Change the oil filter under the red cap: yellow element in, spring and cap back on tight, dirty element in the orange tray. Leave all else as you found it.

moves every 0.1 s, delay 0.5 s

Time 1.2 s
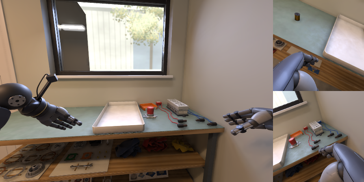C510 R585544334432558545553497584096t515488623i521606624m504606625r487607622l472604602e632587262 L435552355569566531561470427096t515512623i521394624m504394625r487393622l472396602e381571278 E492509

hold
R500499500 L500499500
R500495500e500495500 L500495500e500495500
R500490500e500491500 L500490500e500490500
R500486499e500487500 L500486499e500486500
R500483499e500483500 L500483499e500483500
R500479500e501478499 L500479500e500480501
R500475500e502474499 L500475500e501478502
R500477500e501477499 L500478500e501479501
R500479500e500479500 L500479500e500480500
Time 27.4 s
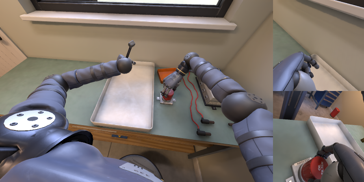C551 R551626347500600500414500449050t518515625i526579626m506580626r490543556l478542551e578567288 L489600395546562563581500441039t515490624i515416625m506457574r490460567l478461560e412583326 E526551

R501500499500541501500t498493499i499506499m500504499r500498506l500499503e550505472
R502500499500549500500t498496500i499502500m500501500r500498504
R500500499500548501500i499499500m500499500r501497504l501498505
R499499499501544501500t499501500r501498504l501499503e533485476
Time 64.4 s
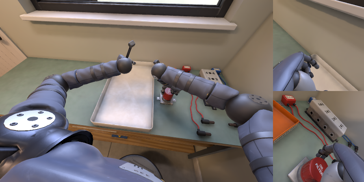C551 R551624348500600500600500504066t515506624i524588625m507587626r490540566l479539560e579568287 L489600395546562563581500441039t515490624i515416625m506457574r490460567l478461560e412583326 E526551

R500500500
Rt500502500i500498500m500497500
Rt500505500i500495500m500495500
hold
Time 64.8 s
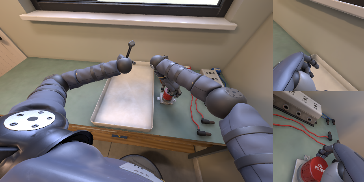C551 R551624347500600500587500451066t515506624i524588625m507587626r490540566l479539560e566565291 L489600395546562563581500441039t515490624i515416625m506457574r490460567l478461560e412583326 E526551

R500500500500499500500t500504500i500495500m500495500
R500500500500497500500t500504500i500495500m500494500
R500500500500493500500t500504500i500495500m500494500e505496500
R501500500500489500500t500499500i500495500m500499500
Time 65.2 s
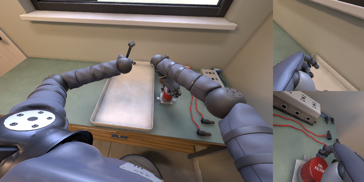C551 R551625347500600500587500450064t515507624i524587625m507586626r490540566l479539560e566565291 L489600395546562563581500441039t515490624i515416625m506457574r490460567l478461560e412583326 E526551

R500500500500479500500t500504500i500498500m500497499
R500500500500469500500t500517498i499493499m500491497r500500498l500500498
R500499500500462500500t501530494i498487498m499486496r500500497
R500499500500457500500t502534492i498484497m499483495l501500497
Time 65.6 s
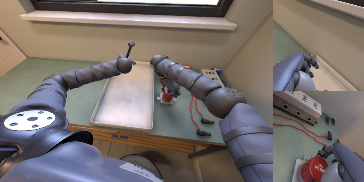C551 R551625347500600500589500453054t515511624i524580626m507580626r490540566l479539560e566565291 L489600395546562563581500441039t515490624i515416625m506457574r490460567l478461560e412583326 E526551

R501498500500455500500t501534492i499483497m499482495r500500497
R501498499500455500500i499482497r500500497l501501497
R501498499500455500500m500482495
R501497499500455500500t501534491i498483497r500500497l500500498
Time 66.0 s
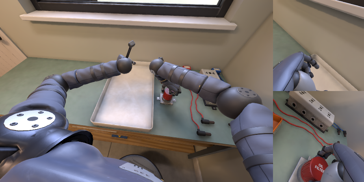C551 R551625347500600500599500489052t516512624i524579625m507579625r490540565l478539559e574563289 L489601395546562563581500441039t515490624i515416625m506457574r490460567l478461560e412583326 E526551

R501497499500456500500l500500498
R501497499500456500500t500534491r500501497l500500498e532491478
R501496499500455500500
R501496500500455501500l500501498e525491479
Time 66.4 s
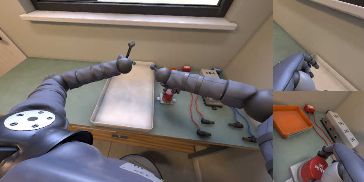C551 R551625347500600500584500554050t516513625i524578625m506578625r490540561l479540555e589559284 L489601395546562563581500441039t515490624i515416625m506457574r490460567l478461560e412583325 E526551

R501496500500460501500r499501498e519491483
R501497499500466501500e512490490
R501499501500478501500
Rr500502499l500501499
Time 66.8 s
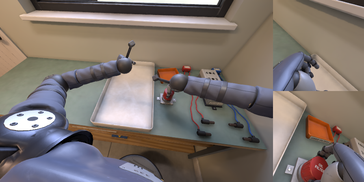C552 R551625347501600499531500595050t517514624i524579626m506579626r490540558l479540553e603556275 L489601395546562563581500441039t515490624i515416625m506457574r490460567l478461560e412583325 E526551

hold
hold
hold
hold
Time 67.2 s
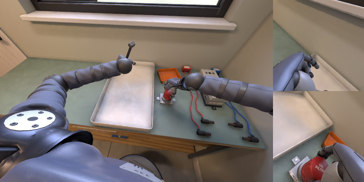C551 R551623347501600500475500597050t515514624i524578626m506579626r490541556l478541551e611552269 L489600395546562563581500441039t515490624i515416625m506457574r490460567l478461560e412583326 E526551

R500491500
R500480500
R500469499
R500462499501500500500 L501500497
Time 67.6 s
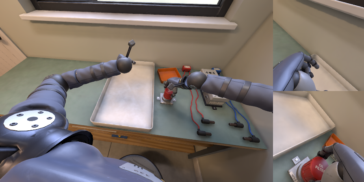C551 R551623347500600500472500596050t514514624i524578626m506579626r490543556l478542551e612551268 L489600395546562563581500441039t515490624i515416625m506457574r490460567l478461560e412583326 E526551

R506459500502504502500e506478491 L508502490500502500500
R512462501503509505500e509483488 L517505481500504500500
R517474501504513507500e512492485 L525508473499505501500
R520486502505515508500 L530509467499507501500
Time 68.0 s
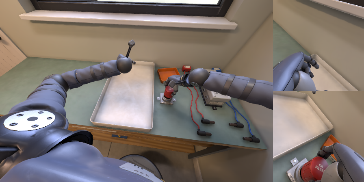C551 R551617347500600500472500596050t514514624i524578626m506579626r490543556l478542551e612549268 L489600395546562563581500441039t515490624i515416625m506457574r490460567l478461560e412583326 E526551

R521493502506516508500 L533510464499508501500
R521495502506516508500 L533511463499508501500e520513503
R520496502506516508500 L534511463499508501500e523512503
R520497502506516508500 L534511463499508501500e525514502
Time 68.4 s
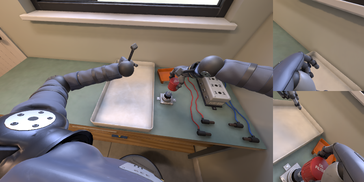C551 R554602348495600504481495598050t514514624i524578626m506579626r490543556l478542551e615542264 L494602389549562561578500438039t515490624i515416625m506457574r490460567l478461560e414585326 E526551

R521496501506516508500 L534511462498508501500e527515500
R520496501505516508500 L533511463498508501500e529515499
R519496502505515508500 L532510464499508501500e529514498
R520497502506516508500 L530510466499507501500e528513498
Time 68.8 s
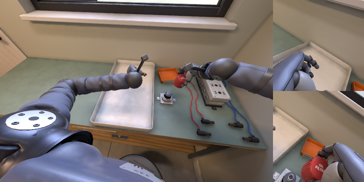C551 R563598349485598515507486599050t514514624i524578626m506579626r490543556l478542551e620543257 L509607373554564554570501429039t515491624i515416625m506457574r490460567l478461560e421590327 E526551

R520496502506516508500 L527508471499506501500e526510497
R519496501506516508500 L523507475499506501500e522509496
R519496501506516507500 L518506479499505501500e518507497
R519496502505516507500 L514505483499503501500e515505498
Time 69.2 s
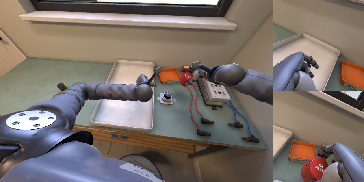C551 R572596350479594528532480593050t514514624i524578626m506579626r490543556l478542551e624548251 L524612356559566546561500421039t515491624i515416625m506457574r490460567l478461560e433597327 E526551

R519496502505515508500 L508502491500502500500
R519496502506515508500t504534492
R519497502506516508500 L500500500
R519496502506516508500
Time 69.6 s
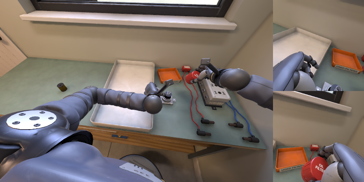C551 R580595352476588542556478580050t514514624i524578626m506579626r490543556l478542551e626553247 L535615343562568540554500416039t515491624i515416625m506457574r490460567l478461560e444602325 E526551

R519497502506516508500e500506499
R519496502506516508500e499504501
R518496502505516508500e498505503
R517496502505516508500e498506503
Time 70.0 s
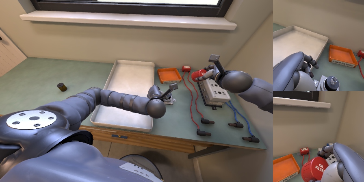C551 R589593353477581555576480562050t514514624i524578626m506579626r490543556l478542551e627557245 L538616340563568538552500414039t515491624i515416625m506457574r490460567l478461560e448603325 E526551

R518497502506516508500e498505503
R518496502506516507500
R518496502506516507500
R516497502505514507500
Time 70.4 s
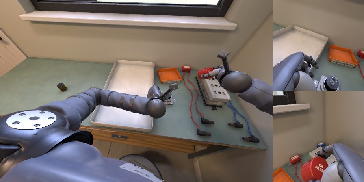C551 R598591354482573567591486540050t515514624i524578626m506579626r490543556l478542551e627560244 L538616340563568538552500414039t515491624i515416625m506457574r490460567l478461560e448603325 E526551

R510498501503509505500
hold
hold
R499499500
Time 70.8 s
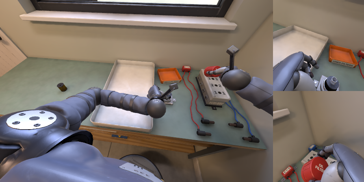C551 R606589356492565576599494515050t515514624i524578626m506579626r490543556l478542551e626562246 L538616340563568538552500414039t515491624i515416625m506457574r490460567l478461560e448603325 E526551

hold
hold
hold
R499498500
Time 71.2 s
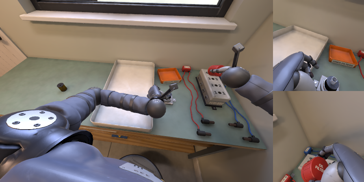C551 R610589356497561579600500504050t515514624i524578626m506579626r490543556l478542551e625564247 L538616340563568538552500414039t515491624i515416625m506457574r490460567l478461560e448603325 E526551

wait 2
R500500500
hold
L502504502
L507509505
L513514507
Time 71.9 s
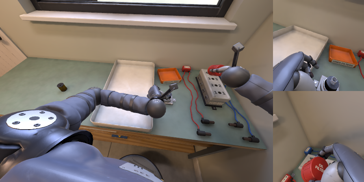C551 R610588356497561579600500504050t515514624i524578626m506579626r490543556l478542551e625564248 L538616340563568538552500414039t515491624i515416625m506457574r490460567l478461560e448603325 E526551

L516518509
L516519509500500501500
L514517508
L512514507e509500500
L510511506
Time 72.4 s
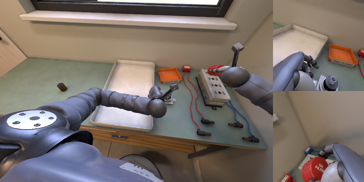C551 R610588356497561579600500504050t515514624i524578626m506579626r490543556l478542551e625564248 L540619342563568538552500415039t515491624i515416625m506457574r490460567l478461560e449604324 E526551

L507506504
L502503502
hold
hold
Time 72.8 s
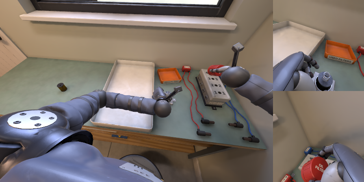C551 R610589356497561579600500504050t515514624i524578626m506579626r490543556l478542551e625564248 L547627345562568538552500415039t515491624i515416625m506457574r490460567l478461560e453606323 E526551

hold
Lt500495500i500505500
hold
Lt500495500i500505500
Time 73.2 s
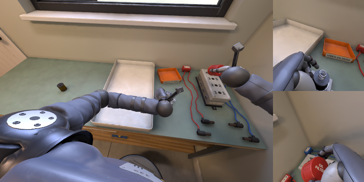C551 R610588356497561579600500504050t515514624i524578626m506579626r490543556l478542551e625564248 L549629347562568538552500415039t515491624i515416625m506457574r490460567l478461560e455606323 E526551

Lt500496500i500505500
Lt500497500i500505500
Lt500497500i500505500
Lt500496500i500505500
Lt500496500i500505500
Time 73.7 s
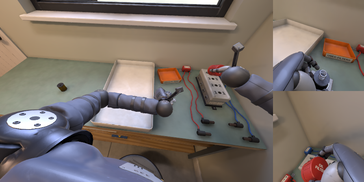C551 R610588356497561579600500504050t515514624i524578626m506579626r490543556l478542551e625564248 L549629347562568538552500415033t515487624i515420625m506457574r490460567l478461560e455606323 E526551

Lt500496500i500505500
Lt500499500i500502500
Lt500494499i500506499m500500499r500500499l500500499
Lt501487497i501512497m500500497r500500497l501500497
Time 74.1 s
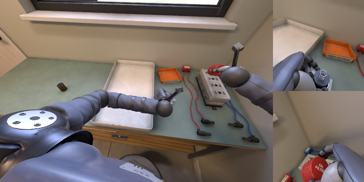C551 R610588356497561579600500504050t515514624i524578626m506579626r490543556l478542551e625564248 L549629347562568538552500415027t515483624i515425625m506457574r490460567l478461560e455606323 E526551

Lt501482496i502517496
Lm500500497r500500497
L500495500t501483497i502518496m500500497r500500497l501500497
L500487500m500500497r500500497
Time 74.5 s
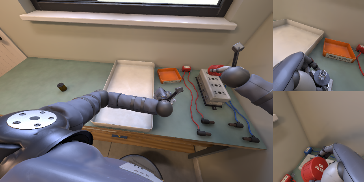C551 R610588356497561579600500504050t515514624i524578626m506579626r490543556l478542551e625564248 L549629347562568538552500415024t515481625i515428626m506457574r490460567l478461560e455606323 E526551

L500478500m500500497r500500497
L500470500m500500497r500500497l500500498
L503469508500501500500e505486511
L508474524500502500500t502482496m500500497r500499497l500500498e504482513
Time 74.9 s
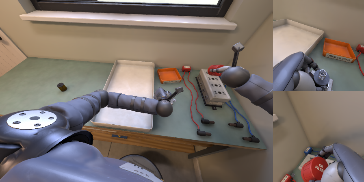C551 R610588356497561579600500504050t515514624i524578626m506579626r490543556l478542551e625564248 L549629347562568538552500415021t515479624i515429625m506457571r490460563l479461557e455606323 E526551

L512483538500503500500e502483512
L514493545500503500500e502486510
L514498548500504499500m500499498r499499499l500499499e503487508
L515499548500504499500e505487507
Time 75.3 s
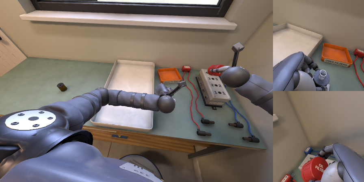C551 R610588356497561579600500504050t515514624i524578626m506579626r490543556l478542551e625564248 L550619347562568538552500414021t515479624i515430625m506456567r490460560l479461554e456603324 E526551

L514499548500504500500e509487507
L515500548500504500500m500499499r500499499l500499499e512487506
L515500548500504500500e515487505
L515500547500503500500e518487503
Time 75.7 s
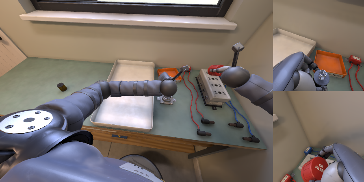C551 R610588356497561579600500504050t515514624i524578626m506579626r490543556l478542551e625564248 L555613364564568535548500412021t515479624i515430625m506456565r490459558l479461553e458596329 E526551

L513501543501503499500r500498499e520487503
Rt502534491i498482496m501482495 L512502538501503499500
L509508528500502500500
L505516517500501500500
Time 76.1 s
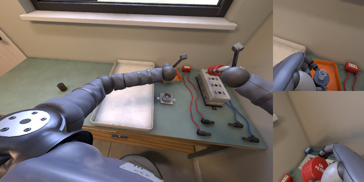C551 R610588356497561579600500504050t515514624i524578626m506579626r490543556l478542551e625564248 L562613385566569531542500409022t515479624i515430625m506455563r490458557l478459551e462591332 E526551

L502519508
L500518502
L500512499
Rt505534492i498483497m499483496
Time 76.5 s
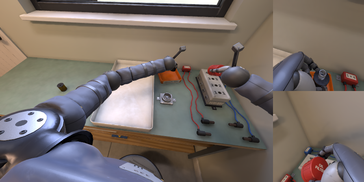C551 R610589356497561579600500504050t514514624i524578625m507579626r490543556l478542551e625564248 L568614403568568528538499408022t515479624i515430625m506455562r490457556l478459551e470585334 E526551

hold
hold
L500505500
L500511500
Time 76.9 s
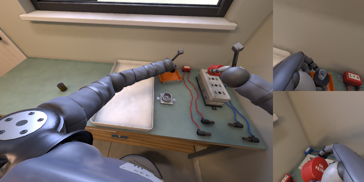C551 R610589356497561579600500504050t513513624i524578625m507579626r490543556l478542551e625564248 L569621406568568527538499407022t515479624i515430625m506455562r490457556l478459551e475586332 E526551

L500515500
L499515500
L499514500
L500511499
